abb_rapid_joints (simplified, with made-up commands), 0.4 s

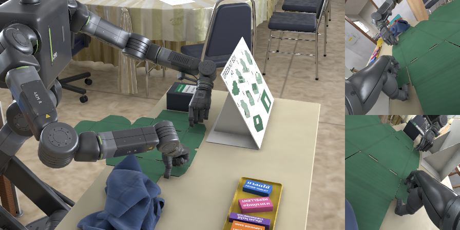R joints 44 40 -57 82 88 -60 -57, 470 -163 -2, 1 2 -100, 18 98 2, 30, tips 16 16 107, 16 77 107, 6 43 74, -10 40 66, -22 39 60. L joints 54 24 -54 47 104 -79 -94, 520 133 8, -4 -23 -97, 16 96 -23, 30, tips 15 -15 108, 16 -78 107, 6 -44 75, -10 -40 66, -22 -39 60. Torso joints 315. Base. Camera 625 -1453 869, -10 88 -46, 99 12 0
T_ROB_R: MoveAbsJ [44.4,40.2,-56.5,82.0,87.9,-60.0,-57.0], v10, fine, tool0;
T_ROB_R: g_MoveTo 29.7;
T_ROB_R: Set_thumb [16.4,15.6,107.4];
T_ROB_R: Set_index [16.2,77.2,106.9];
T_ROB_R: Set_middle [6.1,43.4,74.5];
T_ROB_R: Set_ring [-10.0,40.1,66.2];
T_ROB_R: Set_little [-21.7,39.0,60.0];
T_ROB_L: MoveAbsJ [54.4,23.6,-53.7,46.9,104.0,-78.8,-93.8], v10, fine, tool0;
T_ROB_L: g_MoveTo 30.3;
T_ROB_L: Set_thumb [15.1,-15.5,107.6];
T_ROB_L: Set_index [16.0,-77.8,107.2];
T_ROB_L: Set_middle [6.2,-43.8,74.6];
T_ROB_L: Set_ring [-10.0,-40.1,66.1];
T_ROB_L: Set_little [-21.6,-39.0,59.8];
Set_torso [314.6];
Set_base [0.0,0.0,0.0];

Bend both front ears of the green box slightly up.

T_ROB_R: MoveAbsJ [43.6,39.8,-55.7,81.4,89.8,-59.5,-59.1], v20, fine, tool0;
T_ROB_R: g_MoveTo 14.7;
T_ROB_R: Set_thumb [14.7,20.1,104.7];
T_ROB_R: Set_index [16.1,78.3,108.7];
T_ROB_R: Set_middle [6.1,43.5,74.6];
T_ROB_R: Set_ring [-10.0,40.2,66.2];
T_ROB_R: Set_little [-21.0,39.0,59.7];
T_ROB_L: MoveAbsJ [53.9,21.1,-48.4,38.8,111.0,-84.7,-101.5], v100, fine, tool0;
T_ROB_L: g_MoveTo 24.9;
T_ROB_L: Set_thumb [14.5,-20.1,104.9];
T_ROB_L: Set_index [16.0,-78.0,107.2];
T_ROB_L: Set_middle [6.2,-43.8,74.7];
T_ROB_L: Set_ring [-10.0,-40.3,66.5];
T_ROB_L: Set_little [-21.4,-39.0,59.9];
Set_base [0.0,0.1,0.0];
